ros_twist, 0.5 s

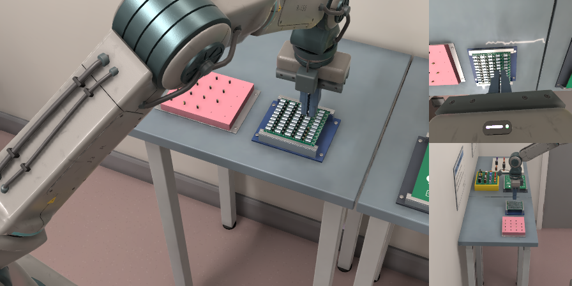R 641 -164 869, 0 0 -100, 19 -98 0, 3. Camera -48 -481 1651, 52 40 -76, 56 -83 -5

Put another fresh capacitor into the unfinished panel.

twist: {linear: {x: 0.002, y: -0.005, z: -0.029}, angular: {x: 0.01, y: 0.00, z: -0.04}}
gripper: {position: 0.000}
